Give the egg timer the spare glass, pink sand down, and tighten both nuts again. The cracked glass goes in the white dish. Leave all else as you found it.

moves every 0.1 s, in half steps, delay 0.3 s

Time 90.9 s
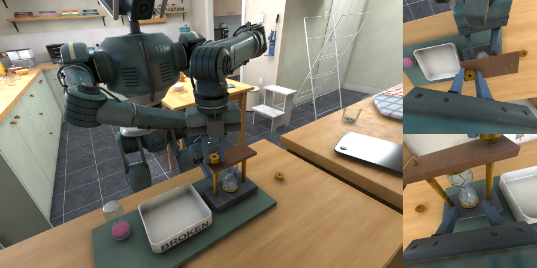C529 R510598355542554427413501450060e428538360 L502571345500600500596500529026e536514412

L500500498500390498500
L500500498502390500500
L500500498500388500500
L500502498500396500500
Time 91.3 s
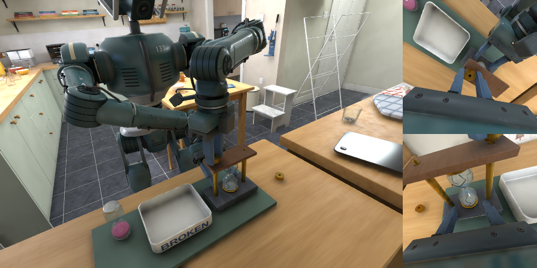C529 R510598355542554427413501450060e428538360 L502571345500600500544500590026e535511412

L500502498500434500500
L500500498500474500500
hold
hold
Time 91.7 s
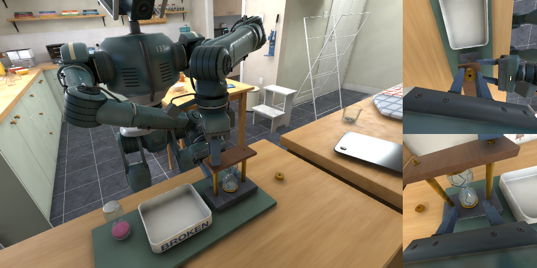C529 R510598355542554427413501450060e428538360 L502571345500600500480500598026e535510412

L500498498
L500496498
hold
hold
hold
